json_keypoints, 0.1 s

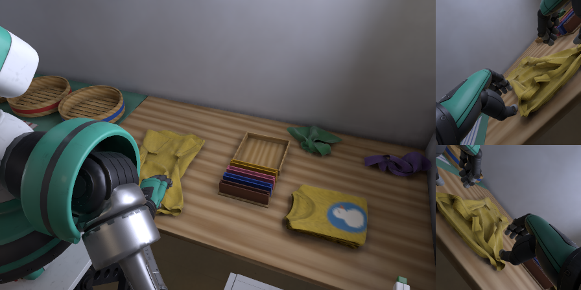R 295 -114 921, 53 2 -85, 80 33 50, 36, tips 15 22 125, 21 73 125, 4 72 125, -13 73 121, -28 74 109. L 286 72 923, 52 0 -85, -82 26 -50, 35, tips 15 -22 124, 21 -71 126, 4 -72 125, -12 -73 122, -28 -76 110. Base. Camera -257 -536 1680, 71 29 -65, 35 -94 -3
{"right": {"points": [232.0, -116.1, 1022.5, 273.0, -123.2, 906.6, 317.4, -104.6, 934.4], "thumb": [15.1, 21.6, 124.7], "index": [21.3, 72.7, 125.2], "middle": [3.8, 71.7, 125.3], "ring": [-12.7, 73.0, 121.3], "little": [-27.5, 74.4, 109.3]}, "left": {"points": [224.0, 71.9, 1025.2, 263.7, 78.9, 908.8, 309.2, 64.7, 936.6], "thumb": [15.4, -21.5, 124.4], "index": [20.8, -71.4, 125.7], "middle": [4.2, -71.9, 125.2], "ring": [-12.2, -72.7, 121.9], "little": [-28.0, -75.6, 109.5]}, "base": [0.0, 0.0, 0.000]}

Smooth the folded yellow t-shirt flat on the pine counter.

{"right": {"points": [242.8, -114.8, 1048.2, 279.3, -121.9, 931.2, 322.6, -105.2, 955.4], "thumb": [15.1, 26.6, 123.7], "index": [20.8, 70.7, 124.7], "middle": [3.8, 70.1, 125.3], "ring": [-12.7, 69.9, 121.3], "little": [-27.5, 71.8, 109.3]}, "left": {"points": [235.3, 75.4, 1051.2, 270.2, 81.9, 933.5, 315.7, 67.6, 958.5], "thumb": [15.3, -21.8, 124.4], "index": [20.8, -70.9, 125.7], "middle": [4.2, -71.5, 125.2], "ring": [-12.3, -72.4, 121.9], "little": [-27.9, -75.3, 109.5]}}
